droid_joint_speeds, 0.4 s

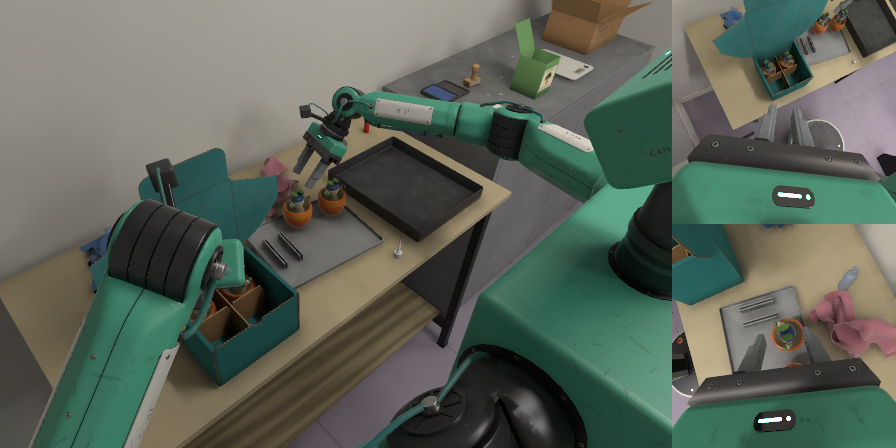R joints 75 29 -78 56 -74 65 -60, 786 -165 161, 12 57 -82, 98 -21 0, 55. L joints 48 67 -8 138 -85 98 26, 430 296 433, 47 -33 -82, -56 -83 1, 22. Torso joints 696. Base. Camera 31 467 906, 52 -52 -68, -68 -74 4

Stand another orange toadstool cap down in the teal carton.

[-0.10, -0.14, 0.00, -0.21, 0.00, -0.05, -0.17, 0.50, 0.00, 0.00, 0.00, 0.00, 0.00, 0.00, 0.00, 0.80, 0.000, 0.000, 0.000, 0.000]
